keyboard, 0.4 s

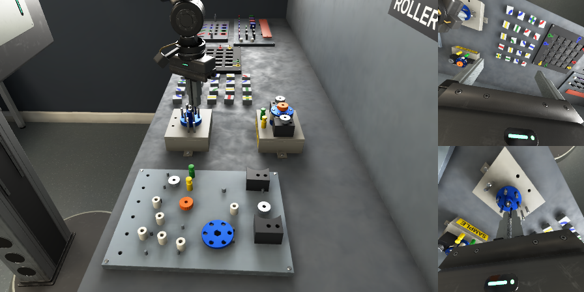R -70 361 657, 0 100 0, -83 0 56, 5. L -13 117 875, 0 100 0, -3 0 100, 110. Base. Camera 449, -1 62 79, 100 2 0

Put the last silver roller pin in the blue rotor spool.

R> f9 x4
